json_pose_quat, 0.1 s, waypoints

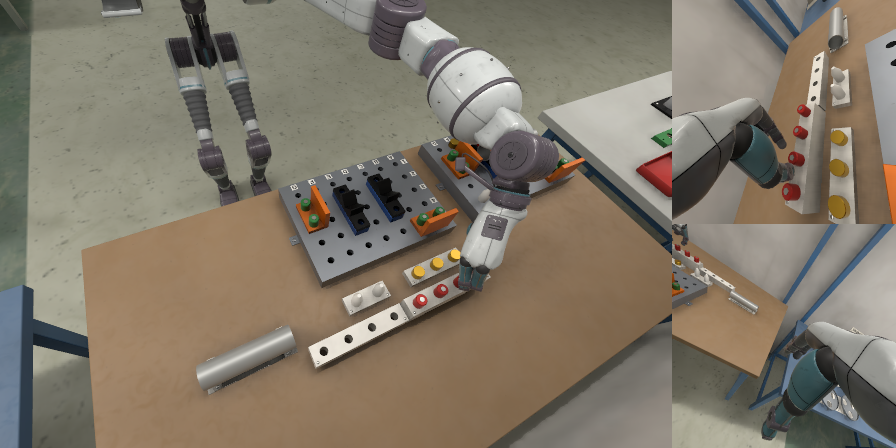R 542 -404 316, 0 0 -100, 100 0 0, 119, tips 21 -14 152, 30 130 154, 6 130 155. L 1072 356 106, 22 14 -97, -64 77 -4, 15, tips 21 -33 153, 23 -84 155, 8 -54 93. Base. Camera 1169 -41 674, -45 27 -85, 38 92 9
{"right": {"position": [0.542, -0.404, 0.316], "rotation": [0.001, 0.707, 0.707, 0.001], "gripper": 0.119, "thumb": [0.021, -0.014, 0.152], "index": [0.030, 0.130, 0.154], "middle": [0.006, 0.130, 0.155]}, "left": {"position": [1.072, 0.356, 0.106], "rotation": [0.128, -0.340, 0.931, 0.028], "gripper": 0.015, "thumb": [0.021, -0.033, 0.153], "index": [0.023, -0.084, 0.155], "middle": [0.008, -0.054, 0.093]}, "base": [0.000, 0.000, 0.000]}

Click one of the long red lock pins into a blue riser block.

{"right": {"position": [0.543, -0.404, 0.316], "rotation": [0.000, 0.707, 0.707, 0.000]}, "left": {"position": [1.072, 0.355, 0.101], "rotation": [0.126, -0.340, 0.931, 0.026], "gripper": 0.020, "thumb": [0.021, -0.028, 0.153], "index": [0.022, -0.088, 0.155], "middle": [0.008, -0.055, 0.093]}}
